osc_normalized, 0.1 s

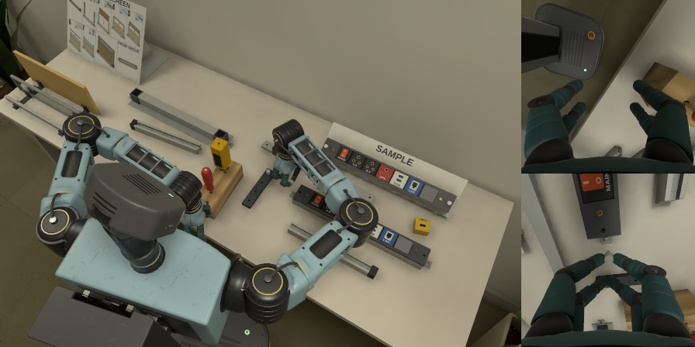R 518 -161 810, 0 0 -100, -93 37 0, 8, tips 19 -11 131, 19 13 131, -19 5 131, -19 -7 130. L 278 41 809, 0 -1 -100, 96 27 0, 66, tips 19 41 131, 19 -41 131, -19 -41 131, -19 41 131. Base. Camera -153 -324 1902, 51 19 -84, 30 -95 -3

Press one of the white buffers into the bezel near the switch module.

[-0.001, -0.032, -0.001, 0.001, 0.001, 0.039, 1.00, 0.000, 0.000, 0.000, 0.000, 0.000, 0.000, 0.000, 0.000, 0.000, 0.000, 0.000, 0.000, 0.000, 0.000, 0.000, 0.000, 0.000, 0.000, -0.19, 0.000, 0.000, 0.000, 0.000, 0.000, 0.000, 0.000, 0.000, 0.000, 0.000, 0.000, 0.000, 0.000, 0.000, 0.000]
